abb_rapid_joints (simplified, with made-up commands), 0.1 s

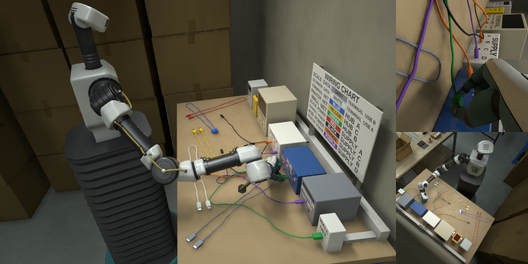R joints 26 42 70 82 -61 -114, 584 -466 886, 70 -15 -70, 24 97 2, 5, tips 15 32 124, 16 59 126, 7 45 63, -10 43 55, -22 42 50. Torso joints 370. Base. Camera 54 -1156 1658, 24 81 -53, 93 -35 -10
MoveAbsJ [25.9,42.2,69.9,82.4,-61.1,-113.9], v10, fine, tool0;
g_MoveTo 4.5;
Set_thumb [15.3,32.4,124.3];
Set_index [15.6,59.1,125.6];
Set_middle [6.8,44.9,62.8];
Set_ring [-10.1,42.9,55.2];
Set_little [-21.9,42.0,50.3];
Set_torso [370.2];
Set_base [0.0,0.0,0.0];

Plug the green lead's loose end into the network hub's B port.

MoveAbsJ [26.0,42.1,69.9,82.3,-61.2,-113.9], v10, fine, tool0;
g_MoveTo 0.0;
Set_thumb [17.1,46.6,120.2];
Set_index [17.6,45.2,120.6];
Set_middle [6.8,44.9,63.0];
Set_ring [-10.2,43.1,55.0];
Set_little [-21.5,41.3,50.7];
Set_base [0.0,-0.1,0.0];
